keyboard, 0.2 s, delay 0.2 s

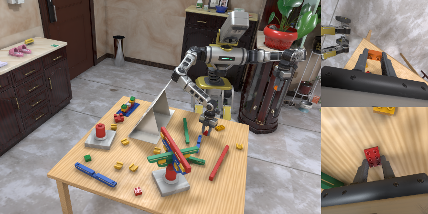R 369 996 1329, 0 100 0, 80 0 -60, 31. L 773 674 1404, 0 100 0, 9 0 -100, 31. Base. Camera 1011, 4 52 85, 100 -7 0

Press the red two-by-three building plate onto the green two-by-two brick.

R> d1 r39 w1 e4 x10 L> x10
